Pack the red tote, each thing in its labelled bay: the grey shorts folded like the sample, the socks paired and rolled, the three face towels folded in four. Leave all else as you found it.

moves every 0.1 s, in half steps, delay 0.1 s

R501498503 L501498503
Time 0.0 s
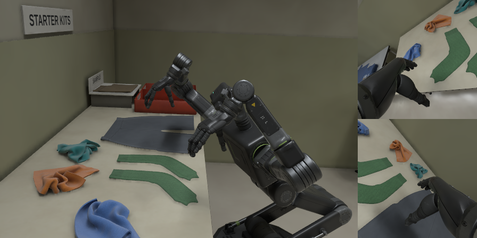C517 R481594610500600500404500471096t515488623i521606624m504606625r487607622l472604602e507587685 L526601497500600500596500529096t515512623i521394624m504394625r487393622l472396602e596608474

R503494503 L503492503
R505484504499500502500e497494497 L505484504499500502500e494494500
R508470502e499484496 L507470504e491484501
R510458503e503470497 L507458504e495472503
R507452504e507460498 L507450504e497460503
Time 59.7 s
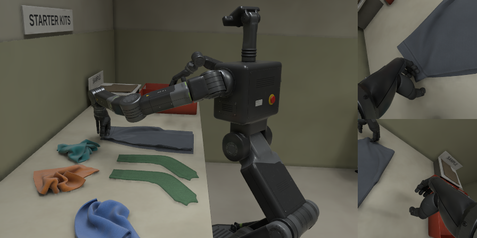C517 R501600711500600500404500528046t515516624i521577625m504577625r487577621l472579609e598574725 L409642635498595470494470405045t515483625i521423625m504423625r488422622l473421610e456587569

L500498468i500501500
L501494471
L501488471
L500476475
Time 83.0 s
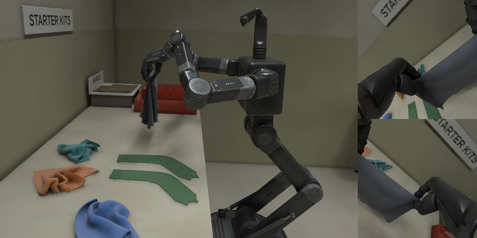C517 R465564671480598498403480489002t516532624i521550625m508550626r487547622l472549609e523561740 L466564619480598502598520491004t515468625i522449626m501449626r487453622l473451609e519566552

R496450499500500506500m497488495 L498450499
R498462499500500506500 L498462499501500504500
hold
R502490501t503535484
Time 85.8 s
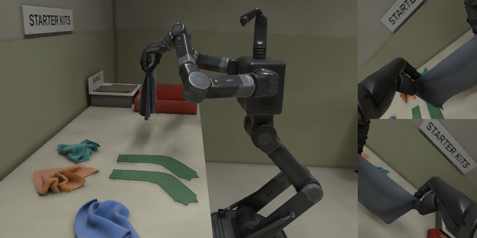C517 R464555671476597498404476489002t516532624i521549625m508549627r487547622l472549609e522556738 L465555618476597502597524491004t516468625i522449626m504448627r487453622l473451609e518561554

hold
hold
hold
hold
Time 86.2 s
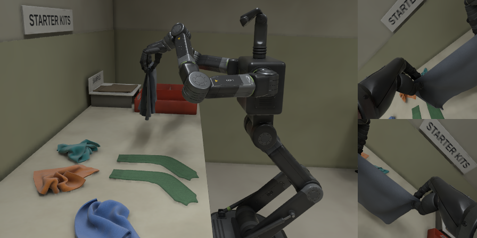C517 R464555671476597498404476489002t516532624i521549625m508549627r487547622l472549609e522556738 L465555618476597502597524491004t516468625i522449626m504448627r487453622l473451609e518561554

hold
hold
hold
hold
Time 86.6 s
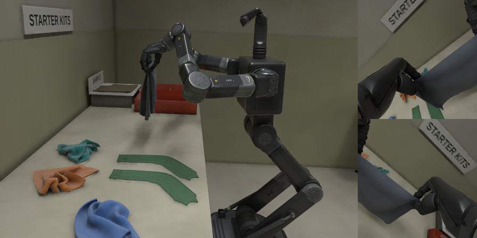C517 R464555671476597498404476489002t516532624i521549625m508549627r487547622l472549609e522556738 L465555618476597502597524491004t516468625i522449626m504448627r487453622l473451609e518561554

hold
hold
hold
hold
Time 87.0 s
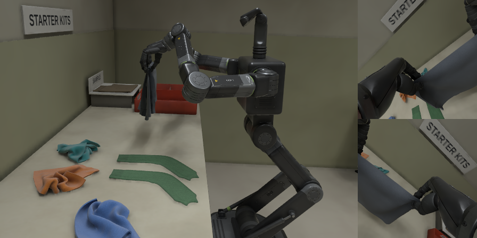C517 R464555671476597498404476489002t516532624i521549625m508549627r487547622l472549609e522556738 L465555618476597502597524491004t516468625i522449626m504448627r487453622l473451609e518561554

hold
hold
hold
hold
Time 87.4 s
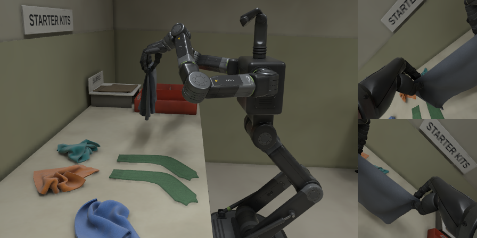C517 R464555671476597498404476489002t516532624i521549625m508549627r487547622l472549609e522556738 L465555618476597502597524491004t516468625i522449626m504448627r487453622l473451609e518561554

hold
hold
hold
hold
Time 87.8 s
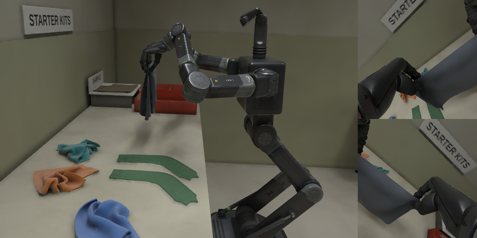C517 R464555671476597498404476489002t516532624i521549625m508549627r487547622l472549609e522556738 L465555618476597502597524491004t516468625i522449626m504448627r487453622l473451609e518561554

hold
hold
B500497500
B500492500
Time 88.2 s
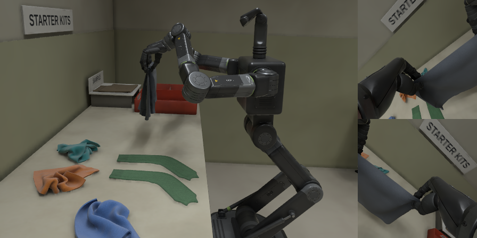C517 R464555671476597498404476489002t516532624i521549625m508549627r487547622l472549609e522556738 L465555618476597502597524491004t516468625i522449626m504448627r487453622l473451609e518561554

B499486500
B499480499
B499474499
B499467499
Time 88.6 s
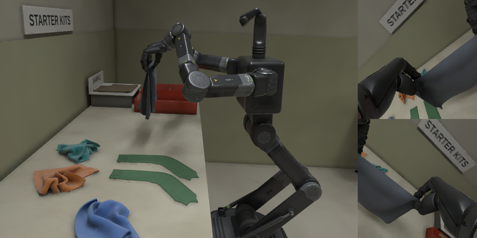C517 R465554677476597498404476489002t516532624i521549625m508549627r487547622l472549609e522556743 L465555624476597502597524491004t516468625i522449626m504448627r487453622l473451609e518561559

B499462499
B498457498
B498452498
B498447498
